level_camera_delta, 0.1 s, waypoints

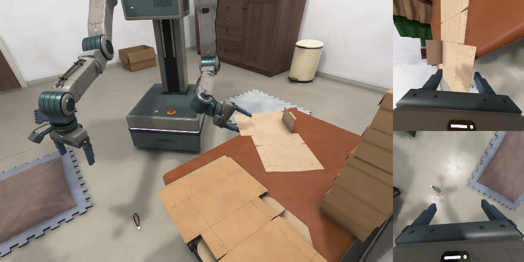R -438 455 522, -13 99 3, -94 -14 32, 110. L 179 479 731, 87 50 2, -50 87 -1, 77. Camera 844, -3 58 82, 100 5 0

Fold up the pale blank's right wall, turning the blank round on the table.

R500501500500499500500 L515500501500499500500
